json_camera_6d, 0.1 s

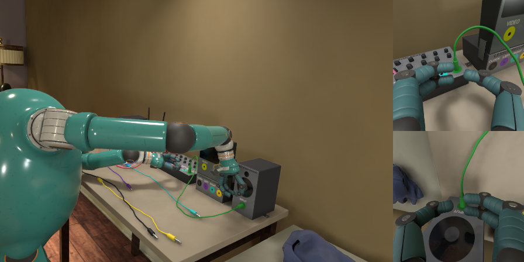R 142 246 1111, 20 98 7, -65 8 76, 15, tips 0 -16 129, 12 15 131, -12 15 130. L -79 157 1381, 89 23 40, 30 36 -88, 14, tips 0 16 129, 12 -14 131, -12 -15 131. Base. Camera 554, 9 -97 -22
{"right": {"position": [0.142, 0.246, 1.111], "rotation": [-0.737, 0.194, -0.648, -0.646, 0.082, 0.759], "gripper": 0.015, "thumb": [0.000, -0.016, 0.129], "index": [0.012, 0.015, 0.131], "middle": [-0.012, 0.015, 0.130]}, "left": {"position": [-0.079, 0.157, 1.381], "rotation": [0.350, -0.903, -0.248, 0.304, 0.360, -0.882], "gripper": 0.014, "thumb": [0.000, 0.016, 0.129], "index": [0.012, -0.014, 0.131], "middle": [-0.012, -0.015, 0.131]}, "base": [0.000, 0.000, 0.000]}

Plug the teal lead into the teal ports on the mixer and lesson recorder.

{"right": {"position": [0.125, 0.228, 1.096], "rotation": [-0.814, 0.177, -0.553, -0.553, 0.054, 0.831], "gripper": 0.014, "thumb": [0.000, -0.017, 0.129], "index": [0.012, 0.015, 0.131], "middle": [-0.012, 0.015, 0.130]}, "left": {"position": [-0.103, 0.139, 1.362], "rotation": [0.471, -0.831, -0.298, 0.190, 0.425, -0.885], "gripper": 0.014, "thumb": [0.000, 0.016, 0.129], "index": [0.012, -0.014, 0.131], "middle": [-0.012, -0.015, 0.131]}, "base": [0.000, 0.000, 0.000]}
